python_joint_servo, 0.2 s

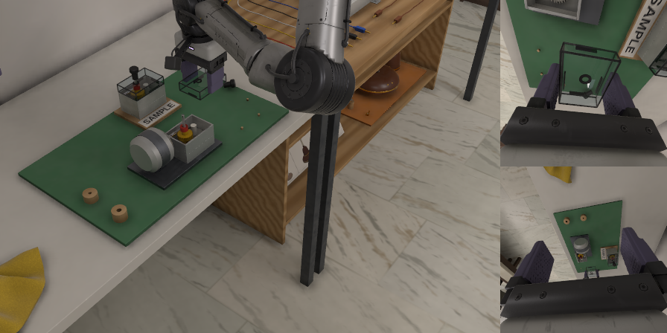R joints 85 9 -87 68 -96 91 -121, 609 0 369, 0 0 -100, 0 -100 0, 94. L joints 35 23 -102 127 30 -97 106, 162 34 114, 0 0 -100, 0 -100 0, 58. Torso joints 515. Camera 950 783 833, -58 -46 -67, -61 79 -1
right.servo_j([1.484, 0.155, -1.511, 1.184, -1.668, 1.581, -2.116])
right.gripper.move(0.094)
left.servo_j([0.610, 0.400, -1.777, 2.223, 0.520, -1.687, 1.858])
left.gripper.move(0.058)
torso.move(0.515)

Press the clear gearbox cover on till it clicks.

left.servo_j([0.693, 0.468, -1.710, 2.248, 0.626, -1.665, 1.793])
left.gripper.move(0.049)
